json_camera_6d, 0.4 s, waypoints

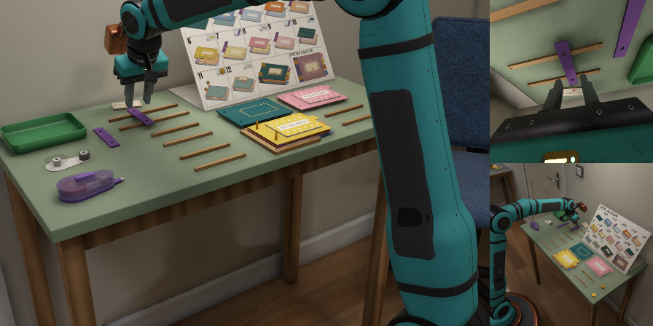R -248 -147 1344, -20 69 70, -83 26 -50, 34. Camera 1340, 0 -89 -46
{"arm": {"position": [-0.248, -0.147, 1.344], "rotation": [0.524, 0.677, -0.517, -0.827, 0.259, -0.498], "gripper": 0.034}}

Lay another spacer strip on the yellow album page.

{"arm": {"position": [-0.246, -0.122, 1.357], "rotation": [0.524, 0.677, -0.517, -0.827, 0.259, -0.499], "gripper": 0.034}}
